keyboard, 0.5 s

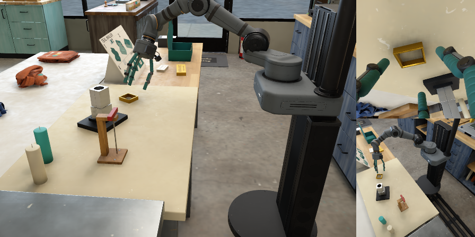R -206 494 1330, -32 85 -42, 95 26 -19, 96. Base. Camera 566, 0 45 89, 100 0 0

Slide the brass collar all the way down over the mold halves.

> a13 r2 s10 q1
